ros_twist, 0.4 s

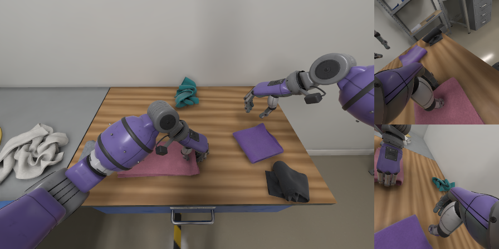R 539 -242 928, 1 1 -100, 63 77 1, 31, tips 15 24 124, 21 70 125, 4 70 125, -12 71 122. L 416 -22 816, 0 10 -99, -2 99 10, 22, tips 15 -27 124, 21 -64 125, 4 -65 125, -12 -63 122. Base. Head 0 50. Camera 166 0 1301, 64 0 -77, 0 -100 0

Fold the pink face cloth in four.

right_twist: {linear: {x: 0.000, y: 0.000, z: 0.000}, angular: {x: 0.00, y: 0.00, z: 0.00}}
right_gripper: {position: 0.031}
right_thumb: {thumb_x: 0.000, thumb_y: 0.000, thumb_z: 0.000}
right_index: {index_x: 0.000, index_y: 0.000, index_z: 0.000}
right_middle: {middle_x: 0.000, middle_y: 0.000, middle_z: 0.000}
right_ring: {ring_x: 0.000, ring_y: 0.000, ring_z: 0.000}
left_twist: {linear: {x: -0.001, y: 0.010, z: 0.001}, angular: {x: -0.01, y: 0.00, z: 0.00}}
left_gripper: {position: 0.007}
left_thumb: {thumb_x: 0.000, thumb_y: -0.013, thumb_z: 0.000}
left_index: {index_x: 0.000, index_y: 0.015, index_z: 0.001}
left_middle: {middle_x: 0.000, middle_y: 0.014, middle_z: -0.001}
left_ring: {ring_x: 0.000, ring_y: 0.019, ring_z: 0.000}
cmd_vel: {linear: {x: 0.000, y: 0.000}, angular: {z: 0.000}}
head: {pan: 0.00, tilt: 0.00}
